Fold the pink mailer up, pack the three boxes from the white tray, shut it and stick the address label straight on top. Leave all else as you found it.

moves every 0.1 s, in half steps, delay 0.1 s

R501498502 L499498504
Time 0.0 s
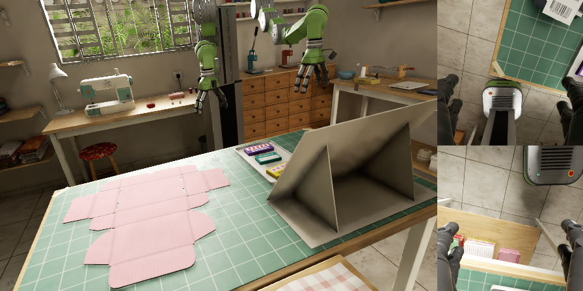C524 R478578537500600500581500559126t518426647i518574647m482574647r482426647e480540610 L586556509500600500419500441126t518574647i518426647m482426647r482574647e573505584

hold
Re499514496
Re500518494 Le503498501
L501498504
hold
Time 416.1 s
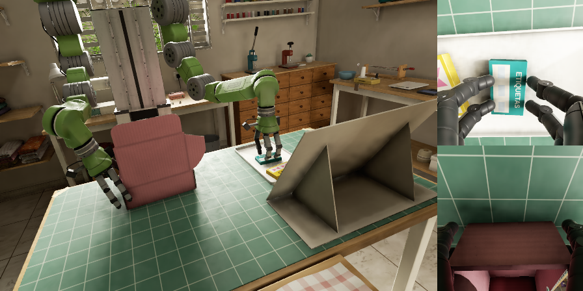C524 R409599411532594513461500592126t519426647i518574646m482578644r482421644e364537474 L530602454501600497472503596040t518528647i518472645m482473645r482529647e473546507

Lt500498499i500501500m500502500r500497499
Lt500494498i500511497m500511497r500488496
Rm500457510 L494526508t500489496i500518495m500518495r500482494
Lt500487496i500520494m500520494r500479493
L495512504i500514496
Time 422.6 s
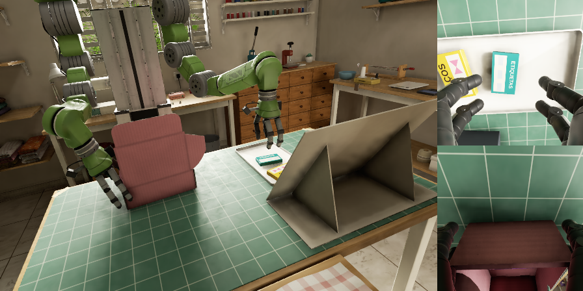C524 R410599411532594514461500592126t519426647i518574646m482578644r482424645e364537474 L531588454500600500473500596071t518544647i518456647m482456647r482544647e475542504

L498552488499508498500t500499500i500502500m500502500r500498500
Rm500456511 L497544492499506498500t501500500i500498500r500502500
L497536499t500503500
Rm500455511 L498532501m500497500
L498530501498500501500
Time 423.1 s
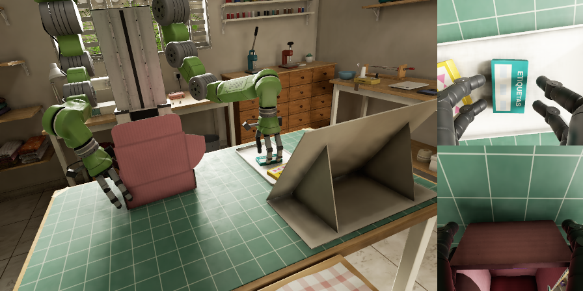C524 R410599410532594514461500592126t519426647i518574646m482580643r482425645e364537474 L530602451500600500479500598065t519541647i518460646m482460647r482540647e475545504

Rm500455511r500540509 L498518501
hold
Rm500455511
hold
Lt500497500i500503500m500503500r500497500
Rm500454511 Lt500492500i500508500m500508500r500492500
L498502501t500488500i500512500m500512500r500488500
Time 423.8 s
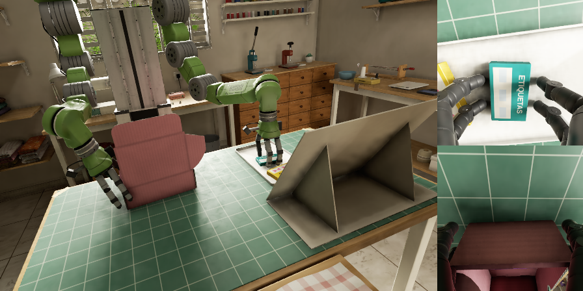C524 R410599410532594514461500592126t519426647i518574646m482580644r482424645e364537474 L530605451500600500479500598063t518540647i518460646m482460646r482540646e474546504

Lt500488500i500512500m500512500r500488500
Lt500499500i500502500m500502500r500498500
Lt500495499i500508499m500508499r500493499
Rm500453510 Lt500490497i500516496m500515496r500486497
Rr500539509 Lt500485496i500520494m500520494r500481495
L499498503t500486496i500519495r500481495
L496476501m500518495
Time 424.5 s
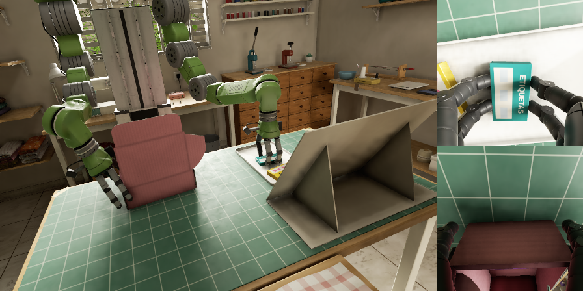C524 R410599410532594514461500592126t519426647i518574646m482578644r482424645e364537474 L530605451500600500479500598045t518530646i518470646m482470646r482531646e474546504

Rm500455510 L492450503500504500500
L467438508500514500500
Rm500456510 L437440514500524500500
L412448521502532499500
L398456524502538499500
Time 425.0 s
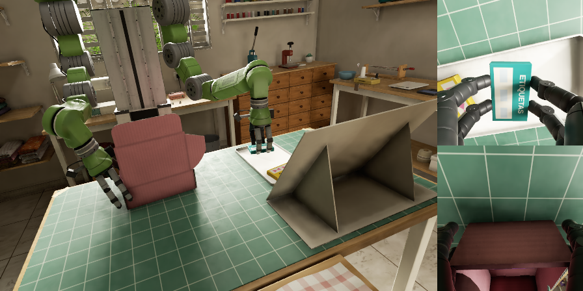C524 R410599410532594514461500592126t519426647i518574646m482578644r482424645e364537474 L522592453501600499491501600044t518530646i518470646m482470646r482531646e470546507

L392464520503544501500
L391470509503548501500
Rm500457510 L392480488501552502500
L394490466501558504500
L395498451503560503500
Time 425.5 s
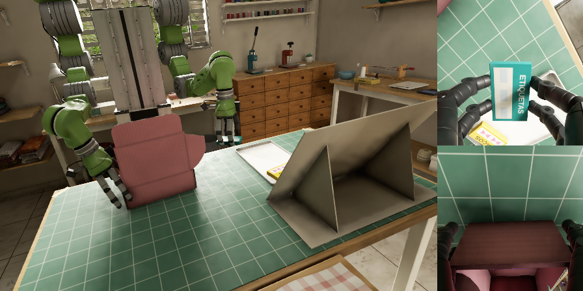C524 R410599411532594514461500592126t519426647i518574646m482578644r482424645e364537474 L496584455502600499529500596044t518530646i518470646m482470646r482531646e456546517

L396500446501562502500
Rm500458511 L396500446501562502500
L398500445501560502500
L398498445499560503500e486490467
L396500446499556503500e485490463
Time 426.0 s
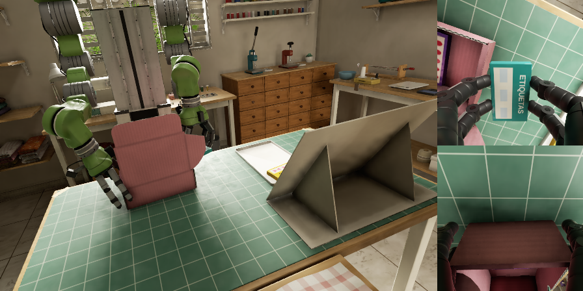C524 R410599410532594514461500592126t519426647i518574646m482580643r482424645e364537474 L466584440501600501578499562044t518530646i518470646m482470646r482531646e453544513

Rm500456511 L394498449498540501500e481492458
L393500451498522501500e478494457
Rm500455511 L394498453499510503500
L400498457
L436498474
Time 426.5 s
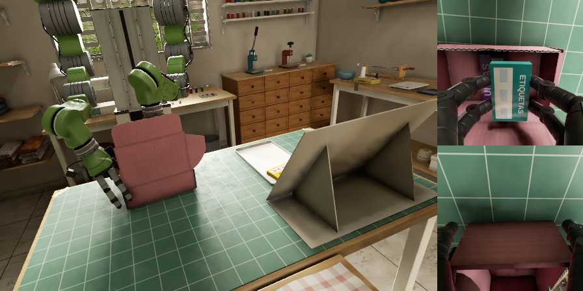C524 R410599410532594514461500592126t519426647i518574646m482580644r482424645e364537474 L439584427501600500592499540044t518530646i518470646m482470646r482531646e447542502

Rm500455511
Rm500454511
L501500502
L501502497
Rm500454510 L508514487
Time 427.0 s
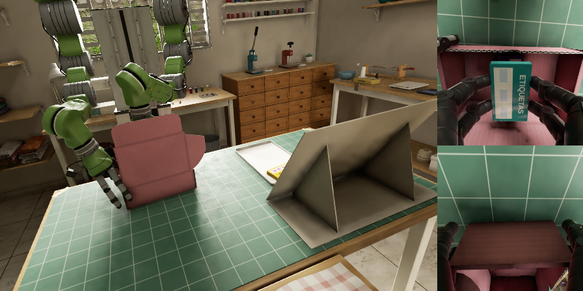C524 R410599410532594514461500592126t519426647i518574646m482580644r482424645e364537474 L433584424500600500592500540044t518530646i518470646m482470646r482531646e445541498

L513530476
Rm500454510 L508544482499500498500
L504550494
L500550500
L501546502
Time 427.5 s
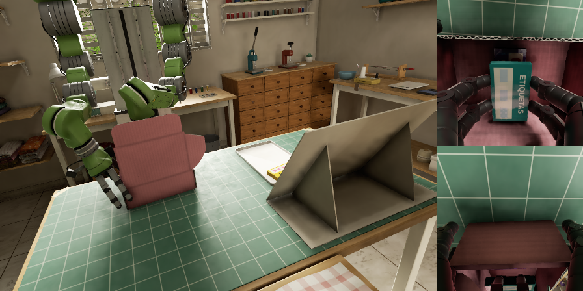C524 R410599410532594514461500592126t519426647i518574646m482578644r482424645e364537474 L435593421501600500592499540044t518530646i518470646m482470646r482531646e445543496

L501538502
Rm500456510 L500526500
L498514501
L499504503
hold
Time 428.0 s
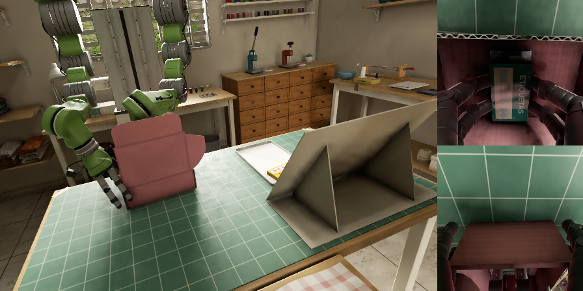C524 R410599411532594514461500592126t519426647i518574646m482578644r482424645e364537474 L435602421501600500592499540044t518530646i518470646m482470646r482531646e445545497

hold
Lt500490498i500514497m500513497r500486497
Rm500457510 Lt500497499i500505499m500505499r500495499
Lt500501500i500499500m500499500r500501500
Lt500501500i500499500m500499500r500501500
Lt500502500i500498500m500498500r500502500
Lt500502500i500498500m500498500r500502500
Lt500506500i500495500m500494500r500506500
Rm500458511 L500500500i500494500m500494500
hold
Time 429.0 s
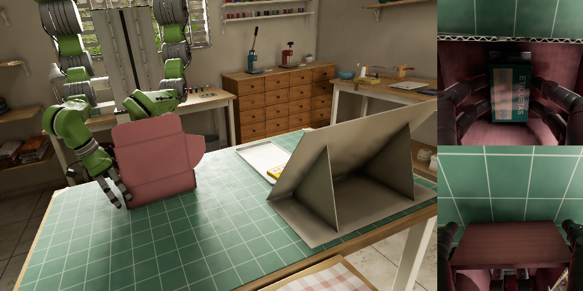C524 R410599410532594514461500592126t519426647i518574646m482578644r482424645e364537474 L435602421501600500592499540055t518536646i518465646m482465646r482536646e445546497

Lt500502500
L500494500
Rm500456511 L500470500
L501446502
Rm500455511 L501432502
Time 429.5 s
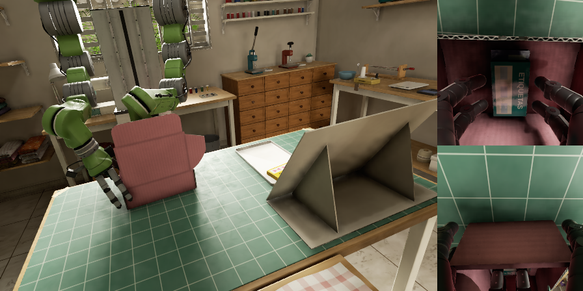C524 R410599410532594514461500592126t519426647i518574646m482580643r482424645e364537474 L435598421501600499592499540061t518539646i518461646m482462646r482539646e445545497

L506436506
L539458533
L577482562
L602494570503492501500
Rm500454511 L611496560503480501500
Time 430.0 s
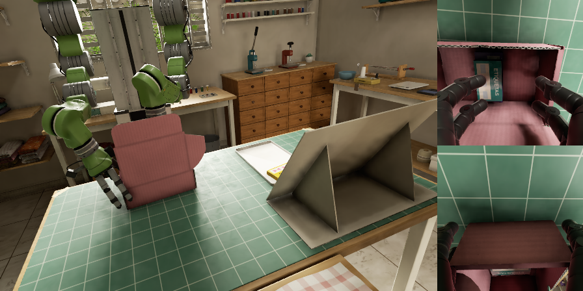C524 R410599410532594514461500592126t519426647i518574646m482580644r482424645e364537474 L446586429501600499591500540061t518539646i518461646m482462646r482539646e448543502

L618498534502460499500
L625500510502444499500
Rm500454510 L626500495502434499500
L626500491501428497500
L628500488501426497500
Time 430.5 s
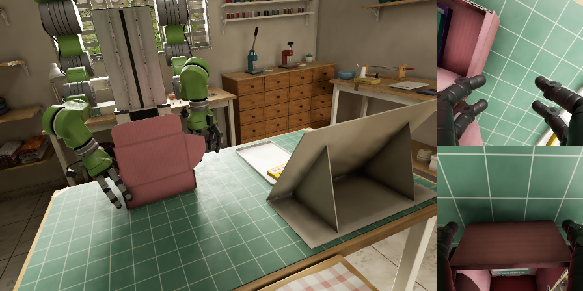C524 R410599410532594514461500592126t519426647i518574646m482579644r482424645e364537474 L478586434499600500565501576061t518539646i518461646m482462646r482539646e455544506

L628500488499428498500m500499501
L628498488499428498500i500500501
L626498489499428498500
L626498489499428498500
L626498489499428498500
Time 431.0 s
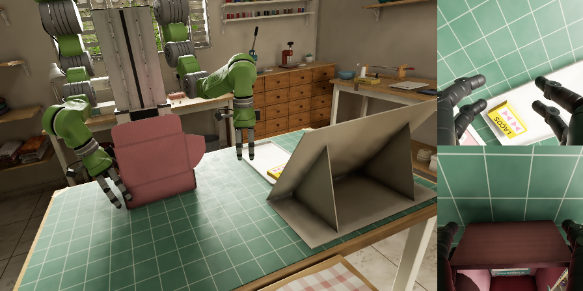C524 R410599411532594514461500592126t519426647i518574646m482578644r482424645e364537474 L512586431499600500503500600062t518539646i518461647m482461647r482539646e470541495

Rm500456510 L626498489499428498500
L617498490499432498500
L574498493499456496500
L525498498
hold
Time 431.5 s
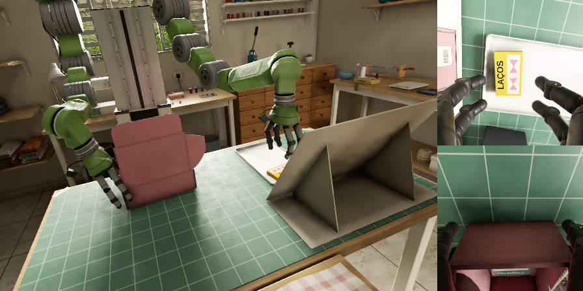C524 R410599410532594514461500592126t519426647i518574646m482578644r482424645e364537474 L538586429499600501454499589062t518539646i518461647m482461647r482539646e487532485

Rm500456510 L496498501
L498498501500500500500
Rm500457510
L500514500t500503501i500497500m500498500r500503501
Rm500457511 L498540501t500503501
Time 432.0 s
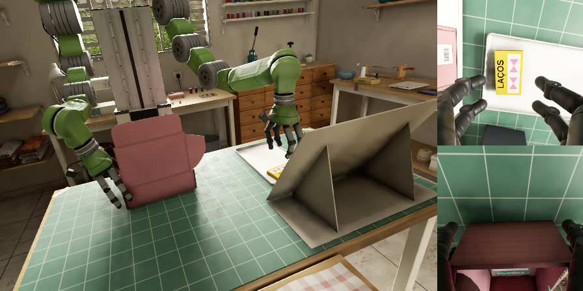C524 R410599411532594514461500592126t519426647i518574646m482578644r482424645e364537474 L539586429500600500452500588062t518539646i518461647m482461647r482539646e487532486

L496556501500498500500t500502500
L496560501r500501500
L498552501
L496540501
L495528504497500499500
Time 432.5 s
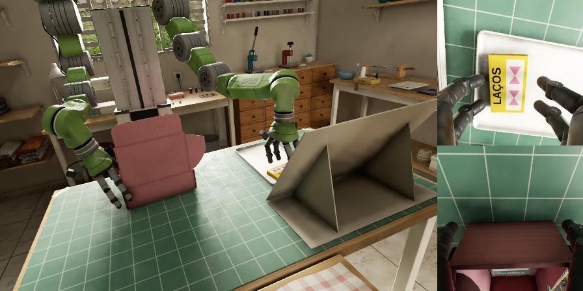C524 R410599410532594514461500592126t519426647i518574646m482580644r482424645e364537474 L538599429500600501452499588067t518541647i518459647m482459647r482541647e487534486

Rm500455511 L493516509
L493512511
L496512508
L497510503
Rm500454511
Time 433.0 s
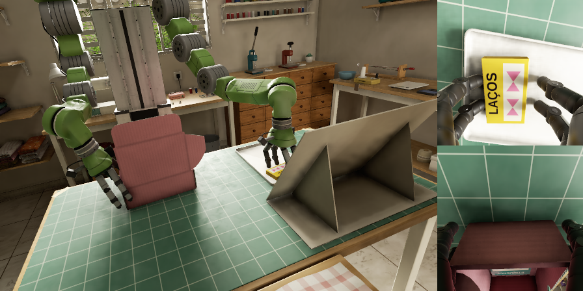C524 R410599410532594514461500592126t519426647i518574646m482580644r482424645e364537474 L537605431500600500452500588067t518542647i518458647m482459647r482542647e486536488

L498502501
Lm500499500
hold
Rm500454510 Lt500494500i500505500m500505500r500494500
Lt500489500i500511500m500511500r500489500
Rm500454510 Lt500488500i500512500m500512500r500488500
Lt500498500i500503500m500502500r500498500
Lt500495498i500509498m500508498r500493498
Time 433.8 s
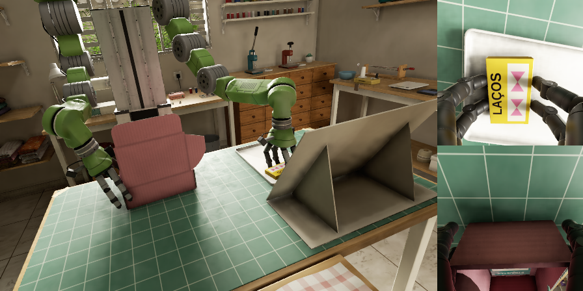C524 R410599411532594514461500592126t519426647i518574646m482578644r482424645e364537474 L537604431500600500452501588052t518533647i518465647m482466647r482535647e486536488

Lt500489497i500517496m500516496r500485497
Lt500485496i500521494m500521494r500480495
Rm500456510 Li500520495m500519495r500481496
L498486501i500519496m500518496
L496460501
L481442513500506500500
Rm500457510 L453444534500518500500
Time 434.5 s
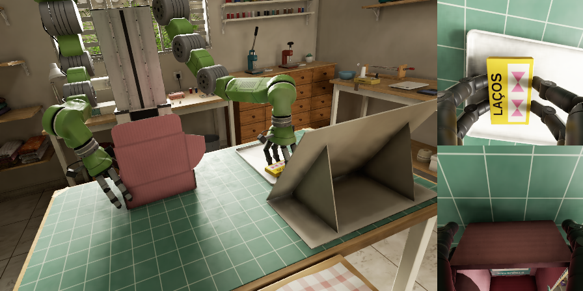C524 R410599411532594514461500592126t519426647i518574646m482578644r482424645e364537474 L537601431500600499452501588049t518532646i518467646m482468646r482533646e485536488

L428454549500526500500
L413466561503532501500
L407472565503534501500
L405474566503534501500
L401474563503536501500
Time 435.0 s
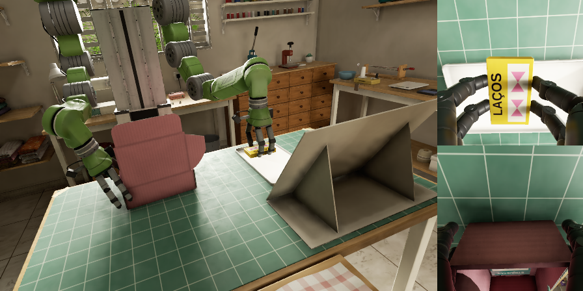C524 R410599411532594514461500592126t519426647i518574646m482578644r482424645e364537474 L519589444501600499474502596049t518532646i518467646m482468646r482533646e471545502

Rm500458511 L399476557503540503500
L398482535503550503500
Re498510511 L397490497503562501500e462486531
L397498467503570501500
L398500454503572501500
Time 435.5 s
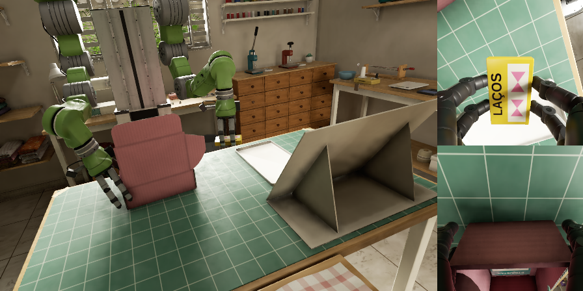C524 R410599411532594514461500592126t519426647i518574646m482580644r482424645e364537474 L493584454501600499516501599049t518532646i518467646m482468646r482533646e455546517

Rm500456511 L401502448503574501500
L402500446501574502500
Rm500455511 L400500447501572502500
L398500447499572503500
L396498448499560503500
